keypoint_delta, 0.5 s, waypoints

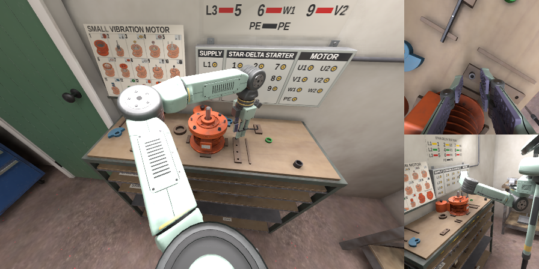R 167 418 468, 0 100 0, 40 0 -92, 29. Base. Head 9 43. Camera 495, 0 68 73, 100 0 0

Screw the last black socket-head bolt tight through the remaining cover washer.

R499524499503500493497500507
